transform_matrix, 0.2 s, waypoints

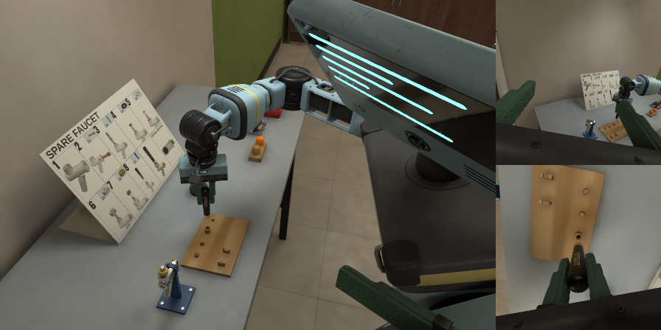R 505 -216 128, 0 0 -100, 96 27 0, 21. L 284 326 538, 80 -60 -7, -60 -79 -14, 110. Base. Camera 309 472 795, 10 -78 -62, -99 -14 1
right matrix: -0.267 0.964 0.003 0.505 0.964 0.267 0.004 -0.216 0.003 0.004 -1.000 0.128; gripper: 0.021
left matrix: -0.031 -0.601 0.799 0.284 -0.157 -0.787 -0.597 0.326 0.987 -0.144 -0.070 0.538; gripper: 0.110
base: 0.000 0.000 0.000

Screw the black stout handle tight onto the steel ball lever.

right matrix: -0.845 0.534 -0.002 0.516 0.534 0.845 0.003 -0.134 0.003 0.002 -1.000 0.181; gripper: 0.015
left matrix: -0.031 -0.601 0.799 0.284 -0.157 -0.786 -0.598 0.326 0.987 -0.143 -0.070 0.537
base: 0.000 0.000 0.001
